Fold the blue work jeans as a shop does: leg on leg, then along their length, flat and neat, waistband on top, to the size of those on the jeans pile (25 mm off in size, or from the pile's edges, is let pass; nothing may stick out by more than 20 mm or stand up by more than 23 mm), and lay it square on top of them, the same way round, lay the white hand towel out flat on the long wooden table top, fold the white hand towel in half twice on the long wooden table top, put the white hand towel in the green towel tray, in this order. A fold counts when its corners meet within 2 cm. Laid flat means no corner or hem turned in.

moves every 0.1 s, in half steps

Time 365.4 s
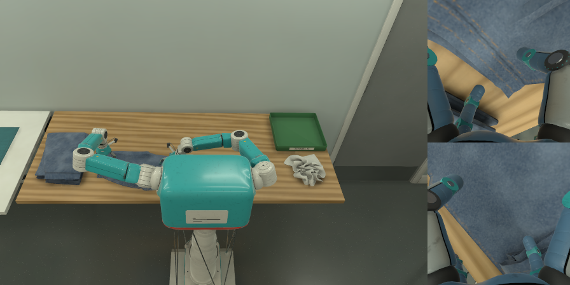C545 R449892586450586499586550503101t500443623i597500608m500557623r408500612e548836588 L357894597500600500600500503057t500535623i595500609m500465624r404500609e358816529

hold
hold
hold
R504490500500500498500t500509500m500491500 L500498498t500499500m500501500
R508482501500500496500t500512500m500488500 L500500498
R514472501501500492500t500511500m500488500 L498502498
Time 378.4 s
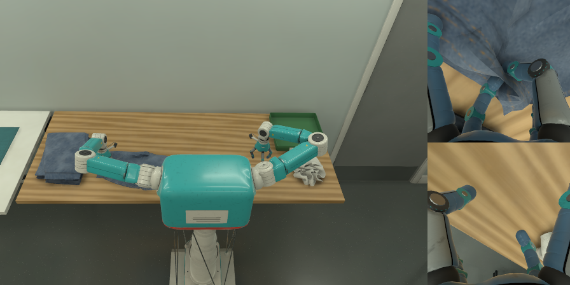C545 R582873595500600499600500503070t500458623i595500610m500542623r408500613e640805555 L355904597500600500600500502003t500515621i580500620m500499617r419500619e358822531

Lt500527502m500459506
Li510500493m500466503r490500492
Lt500508500i507500495m500485500
Lt500501500i505500496m500496500
Lm500501500
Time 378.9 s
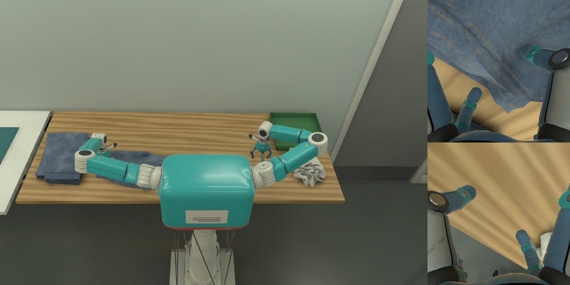C545 R582873595500600499600500503070t500458623i595500610m500542623r408500613e640805555 L355904597500600500600500502068t500540623i595500610m500459623r404500609e358822531

Li501500499
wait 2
L500492500
L502484500
L504478500500500502500
L508476499
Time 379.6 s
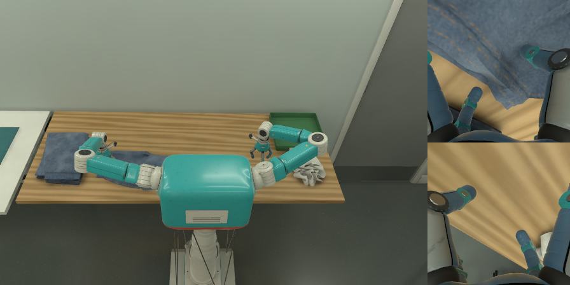C545 R582873595500600499600500503070t500458623i595500610m500542623r408500613e640805555 L355902598500600500600500502066t500540623i596500609m500460623r404500608e358820531

L514482499
L518488498
L518494500
L514496501
hold
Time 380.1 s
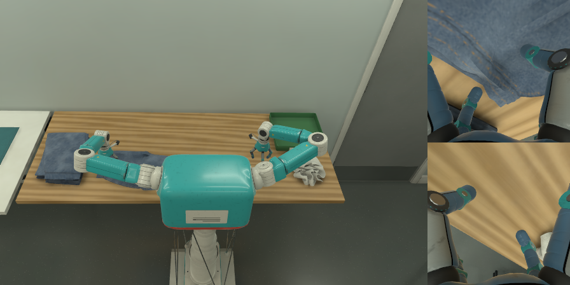C545 R582873595500600499600500503070t500458623i595500610m500542623r408500613e640805555 L359899598499600500600501502066t500540623i596500609m500460623r404500608e358819531

hold
hold
L502500498
L504504498
L506510499
L506516499
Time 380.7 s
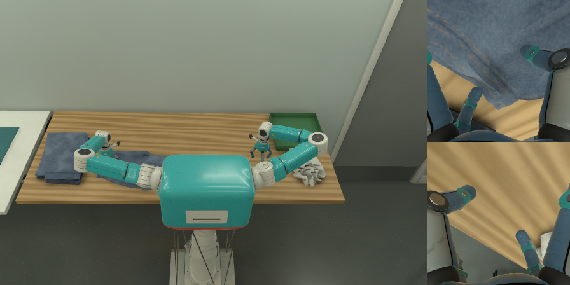C545 R582873595500600499600500503070t500458623i595500610m500542623r408500613e640805555 L360901598500600500600500502066t500540623i596500609m500460623r404500608e358820531

L504516498
L504514498
L504510500
L504506500500500498500
hold
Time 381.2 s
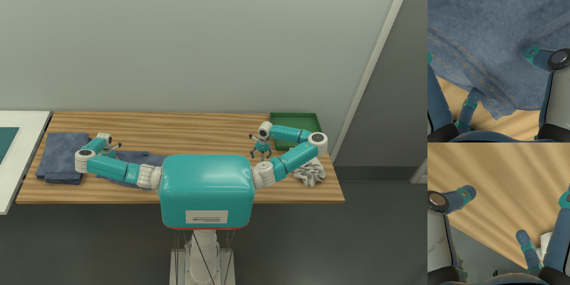C545 R582873595500600499600500503070t500458623i595500610m500542623r408500613e640805555 L361905598500600500600500502066t500540623i596500609m500460623r404500608e358822532

hold
hold
L500500498
L500504498
L500506500
L500506500
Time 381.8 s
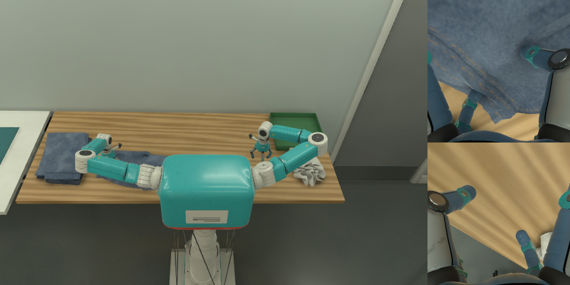C545 R582873595500600499600500503070t500458623i595500610m500542623r408500613e640805555 L361906598500600500600500502066t500540623i596500609m500460623r404500608e358822532

L500508498
L500508498
Lm500500501
L502506500
hold
L502508498
